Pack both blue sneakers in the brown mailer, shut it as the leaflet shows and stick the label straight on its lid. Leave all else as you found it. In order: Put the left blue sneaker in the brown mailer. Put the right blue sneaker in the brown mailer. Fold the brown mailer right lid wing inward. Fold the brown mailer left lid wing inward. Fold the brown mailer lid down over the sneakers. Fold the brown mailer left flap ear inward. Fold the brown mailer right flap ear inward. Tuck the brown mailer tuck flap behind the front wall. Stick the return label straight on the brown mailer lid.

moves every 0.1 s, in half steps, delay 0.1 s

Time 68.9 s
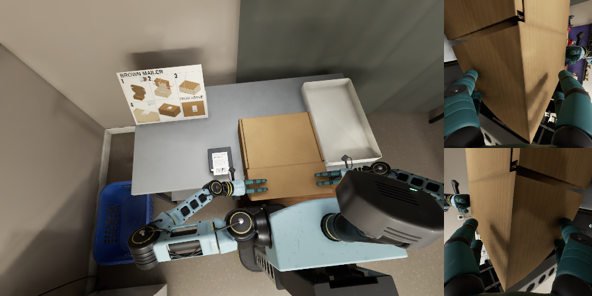C569 R606732303417555499554582518112t518434631i519566631m481566631r481434631e695657258 L529732295582555517557418494112t519566631i519434631m481433631r481566631e441660237

R499526516 L498526514
R498526514 L497526515
R500526513 L497526512
R499518508 L499518508
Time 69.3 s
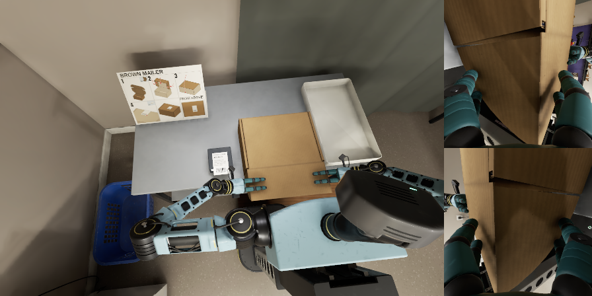C569 R606736306417555498554582518112t518434631i519566631m481566631r481434631e695659263 L529736297582555517557418494112t519566631i519434631m481433631r481566631e441662242

R498510504
R496504501r500504501 L504506502t500499500
R491504502r500505502 L508504504r500496502
R488502501r500506502 L511502504r500495502
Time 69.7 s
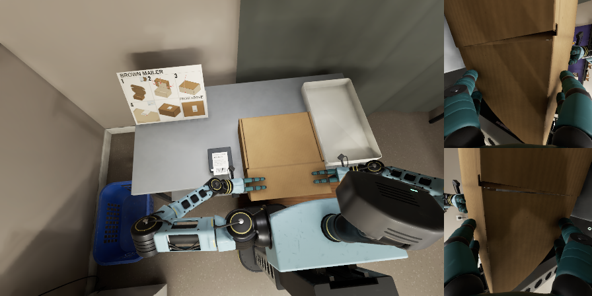C569 R606738306416555499554582518112t518433630i519567631m481566631r481430629e695660266 L529738298582555517556418494112t519568631i519434631m481433631r481570629e441663244

R486502501t500502501r500507503 L512502503t500497501r500494503
R484502499i500498501 L514502502r500493503
R482504499t500503501r500508503 L514502502r500492503
R480504498t501503502m500496502r500508504 L517504502t500497501i500503501m500503501r500492503
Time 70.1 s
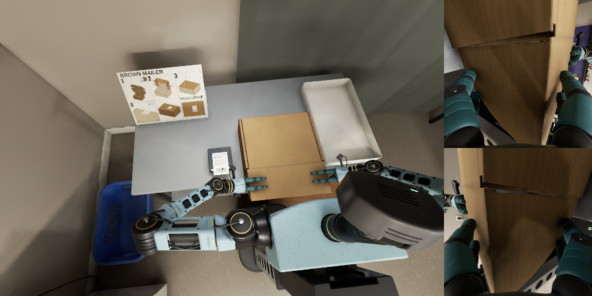C569 R604738307417555499554582518112t518433630i519568630m481568630r481431630e695661267 L530738298582555517557418494112t519567631i519431630m481431630r481569630e441663246

Ri500495502r500509504 L517504502i500505502m500505502r500492503
R496504498 L506504501m500506503r500491504
R508504501t500504501i500493503m500493503r500510504 L492504499t500497501i500508503m500508503
R520506502i500492504m500492503 L479504499i500509504m500509504r500490504
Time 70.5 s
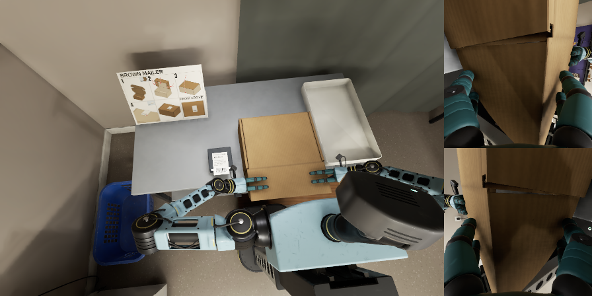C569 R604738306417556499555582518112t519433631i519570629m481570630r481431630e695661267 L531738298581556517557418494112t519567631i519430629m481430629r481569630e441664246

R528504503i500492503m500492503r500511504 L472504497i500509503m500509503
R522502503r500512504 L478502497t500496502r500488504
Rt499505502i500499500m500500499r500513504 L486502498i500499500m500499500r500487504
R507500502t499505502i500503499m500503499r500513504 L494500499t500495502i500496499r500487504
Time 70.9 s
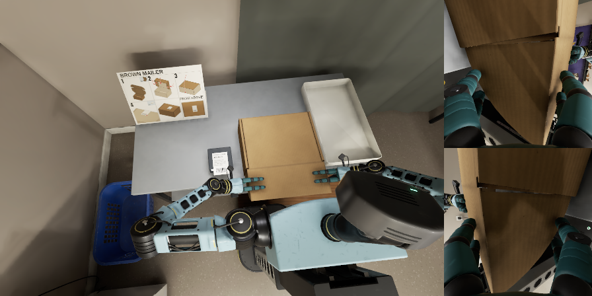C569 R607738307417555499554582518112t519433631i519562633m481562633r481431630e695660265 L527738298582555517556418494112t519567631i519439632m481438632r481569630e441663244

R504496502r500514505 L496496501m500496499r500487504
R503494500t500505502i500503499 L497494500r500486504
R502492499 L497492500
R502492499r500512504 L500490500
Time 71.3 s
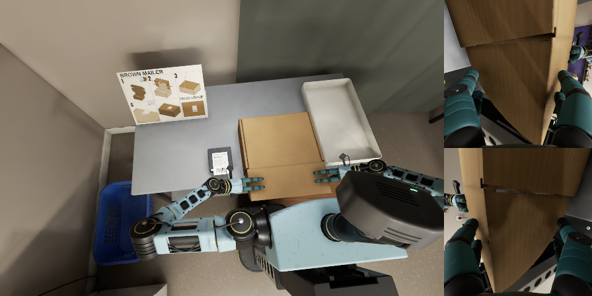C569 R607737307417555499554582518112t518436632i519565632m481566631r481434631e695660265 L527737298582555517556418494112t519565632i519435631m481434632r481566631e441662243

R502492499r500511503 L500490500
R502490499t500499500 L500490500t500501500r500491503
R502490499t500497499r500508502 L500490500t500503499r500493503
Rr500505501 Lr500496502
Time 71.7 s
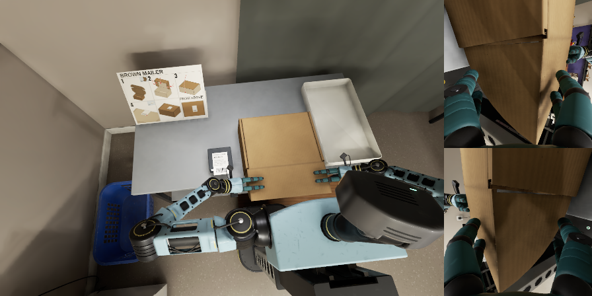C569 R608735307417555499554582518112t519437632i519565631m481566631r481440633e695659263 L527735298582555517557418494112t519564632i519435631m481434631r481560633e441662241

R499498498t500498499r500503501 Lr500498501
R494506499r500500499 L504506499r500501500
R492516499r500498499 L506516501r500502499
R494524499r500497499 L506526501r500504499
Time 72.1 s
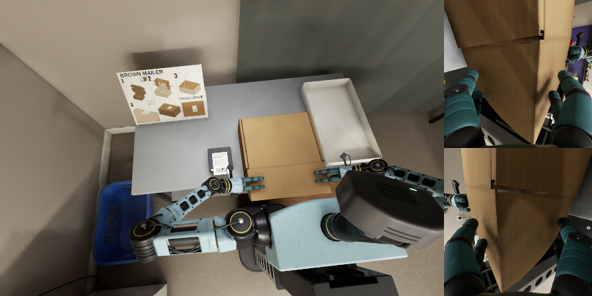C569 R607735307417555499554582518112t519434631i519565631m481566631r481441633e695659263 L527735298582555517557418494112t519566631i519435631m481434631r481559634e441662241

R497528500r500496499 L503528500r500504499
R500522500 L500522500r500503499
Rr500498500 Lr500502499
Rr500499500 Lr500501499
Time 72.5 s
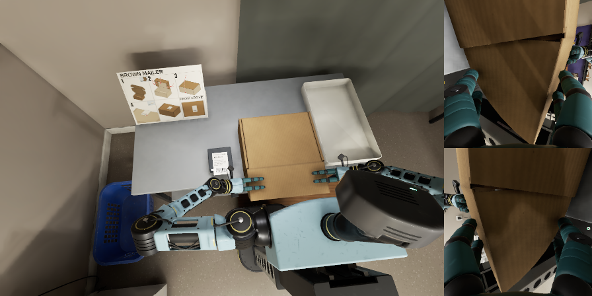C569 R607739307416555499554582518112t519433631i519565631m481566631r481435631e695660267 L528739298582555517556418494112t519567631i519435631m481434631r481565632e441663245

hold
hold
R505504496501500489500t500503501 L496504495499500511500
R511510494502500480500 L491510492498500520500t500498501
R515512493503500472500 L486512488497500528500t500497501
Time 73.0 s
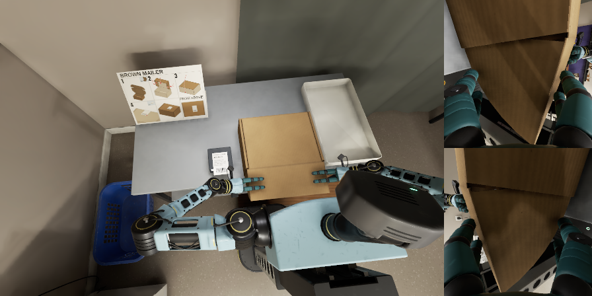C569 R607740307417556499555582518112t519432630i519565631m481566631r481434631e695660267 L528740298581556517557418495112t519568630i519435631m481434631r481566631e441663245

R518514494503500472500t500505502 L486514488497500528500t499496502
R515510496503500478500t499507503 L488510491499500521500t499494502
R510502497t499509504 L492502496497498512500t499492503
R516476501495502494500t499511504 L485476497494496505500t499491504
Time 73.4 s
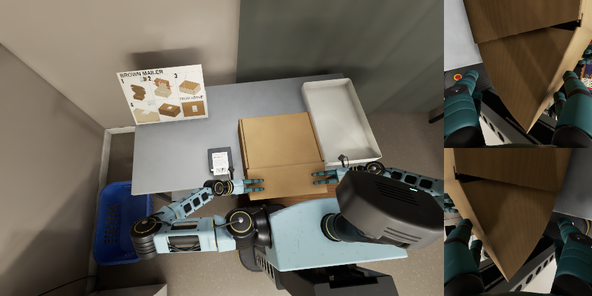C569 R609742306426567500566573519112t519428629i519565631m481566631r481434631e695659265 L526741297573567516568427496112t519571629i519434631m481434631r481566631e441662243

R524448502488506497500t499512505e500486454 L476448496487494500500t499490504e510482444
R525430503472512499500 L473430498474488492500t500491503
R518426506458520502500t500502501 L481426502460480488500t500499500
R507428512448524502500t500496499 L490428510451476485500t501504499
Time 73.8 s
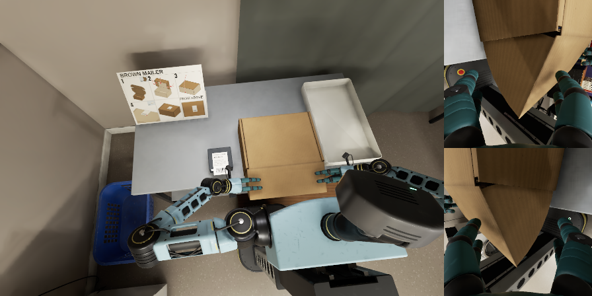C569 R613735307427569498568572512110t518439633i519565631m481566631r481434631e695656259 L522735296571569514569428503111t518562633i519434631m481434631r481566631e441660236

R497428522444526503500t501495498 L499428521446474483500
R491426527444526503500t501496498 L502426529445474485500
R488424530444526503500 L506424531444474483500t500501499
R488424530444526503500 L506422531445474482500
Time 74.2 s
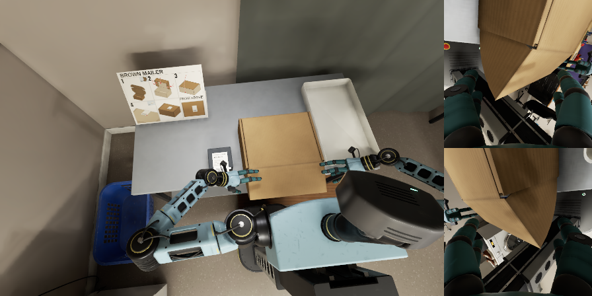C569 R613723309425565488566572480112t519435632i519565631m481566631r481434631e695656259 L521723299575566505560428535112t519565632i519434631m481434631r481566631e442659236

R485426527444526503500 L511426530446474483500
R469442522448524502500 L526440528452476484500
R450462514454522503500 L545462526459480486500
R430492504466516501500 L569490520469484489500
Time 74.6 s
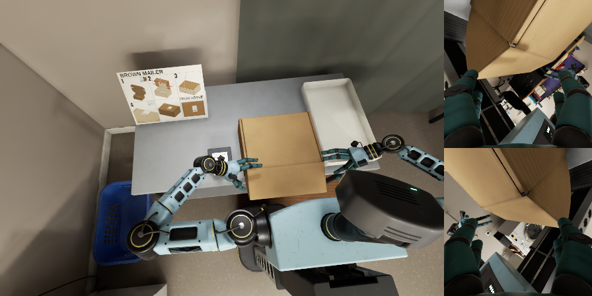C569 R610711314422559480560561449112t519434631i519565631m481566631r481434631e695657265 L523711304580559498547439564112t519566631i519434631m481434631r481566631e441660242

R419512494477512503500 L579512514478490492500
R438516492 L563516506488494494500
R464510493494504502500 L536510500
R488502494 L513502497499498498500
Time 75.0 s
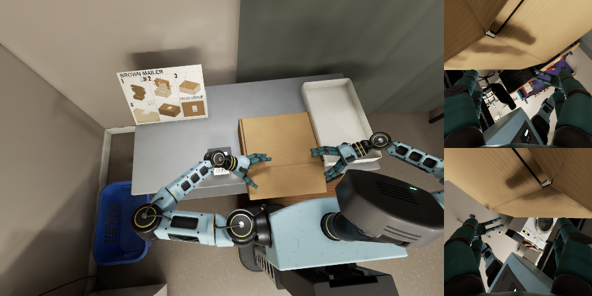C569 R598711315420555476555552435112t519434631i519565631m481566631r481434631e694660275 L534711307583555494539448576112t519566631i519434631m481434631r481566631e440662254

hold
hold
hold
R499524498502502499500 L502524499500498500500
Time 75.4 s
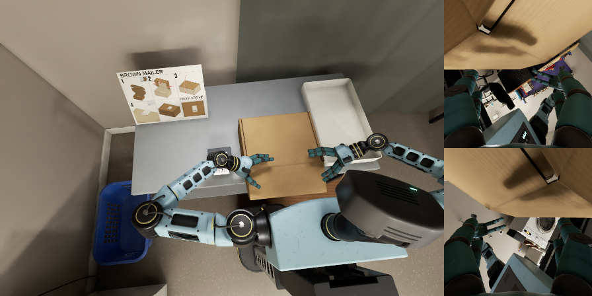C569 R597711314419554476554552434112t519434631i519565631m481566631r481434631e694660276 L536711307584554495538448576112t519566631i519434631m481434631r481566631e441662255

R498546497502504499500 L503546498500496500500
R497562492500510500500 L505562494500490500500
R495568491502512499500 L507566492503488500500
R495570491510512500500 L504568492510490503500
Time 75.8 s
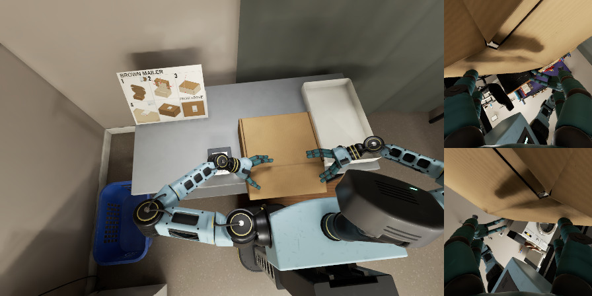C569 R596717314419554478553552433112t519434631i519565631m481566631r481434631e693661277 L537717307584554496536448577112t519566631i519434631m481434631r481566631e441663256

R498570494521506504500 L502568496520494502500
R502562503536496507500 L497562502535504503500
R506552511552486508500i500502499 L492552509551512503500i500499499e501506504
R508542517559480507500 L488540514559520507500
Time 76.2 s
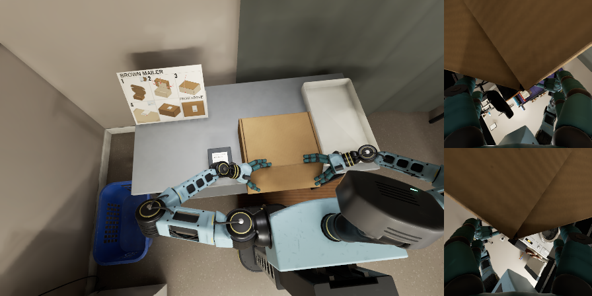C569 R596729313417554486549559436112t519434631i519565632m481566631r481434631e693663277 L537729307584554505534441573112t519566631i519435631m481434631r481566631e441666257

R510534523563478506500 L486532518563522509500
R508528527564476504500t500502501i500503499 L486526524561524511500i500498499
R506522528560474502500t500503502 L486522524557524511500
R506514521544480501500t499504502i500503499 L489516519540518509500t500497502i500497500
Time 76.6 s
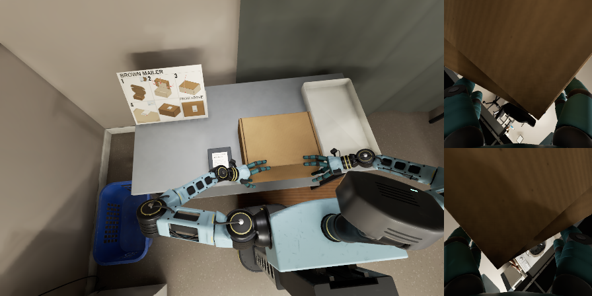C569 R597735316416554495552578466112t519431630i519565631m481566631r481434631e693664278 L535734310583554514544422544112t518568630i519435631m481434631r481566631e441667257

R509502511523490500500t499505503i500503499 L491502507t500496502
R526472498504498499500t499506503 L476472488503502500500t500495503
R549440488494504499500t500506502i500503499 L456440473494496499500t500494502
R567416488i500502499e516448414 L438416472493496498500t500497501
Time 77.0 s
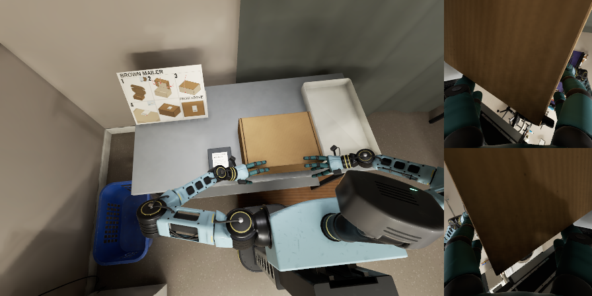C569 R599735318416554498554583484112t518433631i519567631m481566631r481434631e693664277 L533735311582555517549417528112t519567631i519433631m481434631r481566631e441666255

R575406495496502501500t500499499i500499500e510454411 L428406480t500501499i500501500
R578402505e503466416 L423404489i500502500
R574406513498500501500t500498499 L425408495
R553434512 L448434498
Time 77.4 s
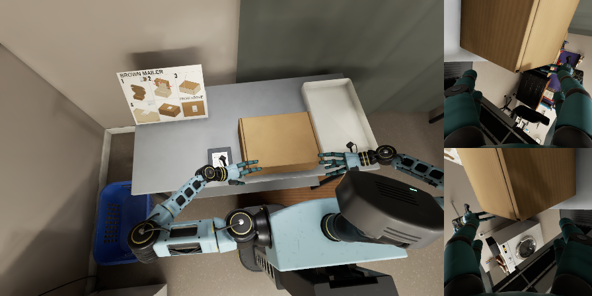C569 R611721318416555499554582480112t518435632i519567631m481566631r481434631e695656262 L521721308582555517548418531112t519565631i519433631m481434631r481566631e441659238

L472464497
R510486500 L490486497
hold
hold
